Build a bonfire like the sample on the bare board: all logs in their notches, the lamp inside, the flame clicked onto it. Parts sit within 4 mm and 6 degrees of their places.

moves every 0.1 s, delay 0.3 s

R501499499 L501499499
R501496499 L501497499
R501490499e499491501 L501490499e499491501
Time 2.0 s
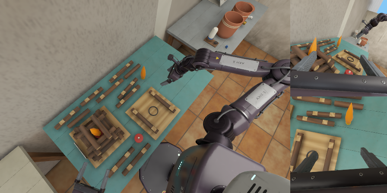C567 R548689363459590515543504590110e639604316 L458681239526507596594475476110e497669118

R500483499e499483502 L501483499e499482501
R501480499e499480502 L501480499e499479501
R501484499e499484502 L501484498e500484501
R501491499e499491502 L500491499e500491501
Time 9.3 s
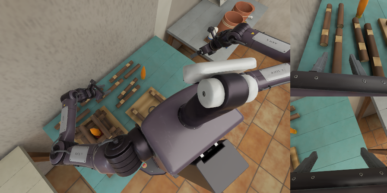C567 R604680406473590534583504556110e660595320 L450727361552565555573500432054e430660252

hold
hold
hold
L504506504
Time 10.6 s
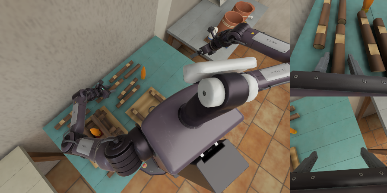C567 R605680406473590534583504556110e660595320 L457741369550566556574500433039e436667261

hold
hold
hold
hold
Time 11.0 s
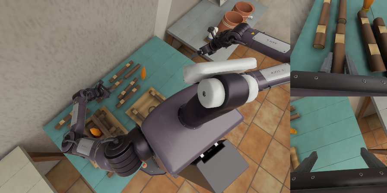C567 R605680406473590534583504556110e660595320 L457741369550566556574500433029e436667262

hold
L500495498
L501490498
L503483497
L508477494
L519475490
L530477485
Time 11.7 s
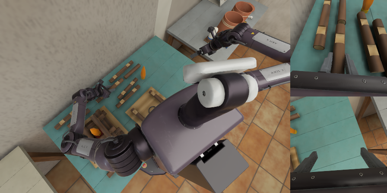C567 R605680406473590534583504556110e660595320 L457739369550566556574500433029e436666261

L539483481e502505479
L544488479
L546492477
L547494477
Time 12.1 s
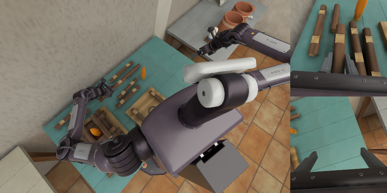C567 R605680406473590534583504556110e660595320 L465730365550566555574500433029e434665254

L547495477
L547494477
L547494477
L547495477
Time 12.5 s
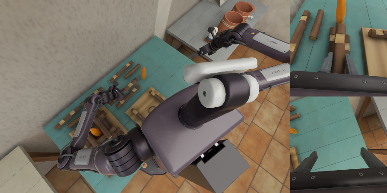C567 R605680406473590534583504556110e660595320 L486726357550566556574500433029e436668246

L545496478
L541497479
L530497484
L519498490
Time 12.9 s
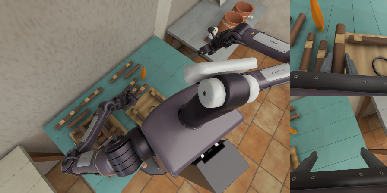C567 R605680406473590534583504556110e660595320 L507723348550566556574500433029e439671241

L509499495
hold
hold
hold
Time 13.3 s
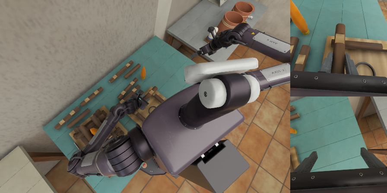C567 R605680406473590534583504556110e660595321 L522723342550566556574500433029e443675240

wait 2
L499506498
L499513498
L499517499
L499518499
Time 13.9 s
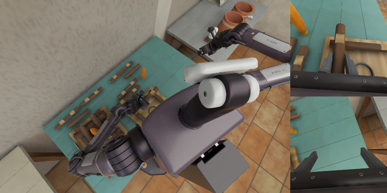C567 R605680406473590534583504556110e660595321 L522723342550566556574500433029e444675240

L499513499
L500508498
L500504498
L500501499500500500523
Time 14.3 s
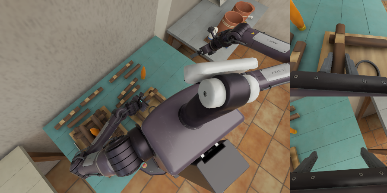C567 R605680406473590534583504556110e660595321 L522731342551566555574500433029e445677240

L499500499
hold
hold
hold
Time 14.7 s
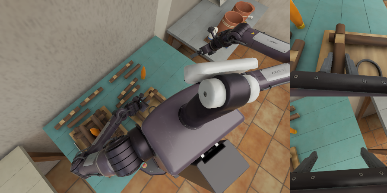C567 R605680406473590534583504556110e660595321 L522732342550566556574500433029e446677239

hold
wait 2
L500496498
L500491499
L499483500
